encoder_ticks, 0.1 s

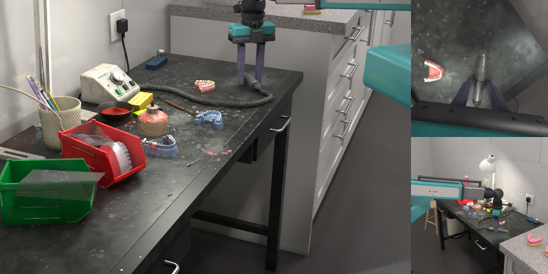R joints -24 82 112 0 -82 28, 623 250 19, 0 0 -100, -8 -100 0, 43. Torso joints 617. Camera -851 1007 587, 84 -35 -42, -38 -93 2
1780,2980,112,2048,1114,2368,43,617

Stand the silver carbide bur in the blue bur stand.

1772,3016,103,2048,1078,2347,18,617
